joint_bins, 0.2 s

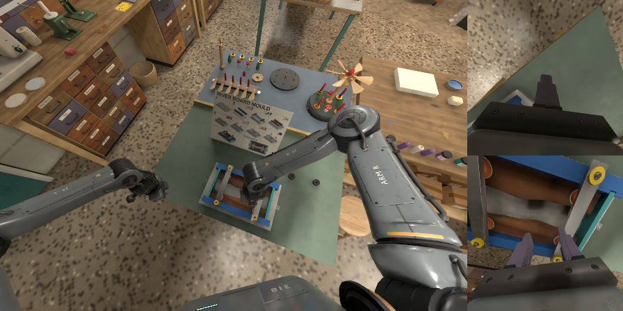R joints 82 21 -127 114 -56 -22 5, 305 -107 937, 0 0 -100, -11 -99 0, 50. L joints 79 50 -114 104 -59 -14 61, 408 283 953, 0 0 -100, 99 17 0, 0. Torso joints 597. Base. Head -12 67. Camera 217 -12 1706, 38 -8 -92, -20 -98 0

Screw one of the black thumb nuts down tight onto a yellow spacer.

124 156 131 128 130 125 71 135 128 128 128 128 128 128 128 0 128 128 128 128 128 128
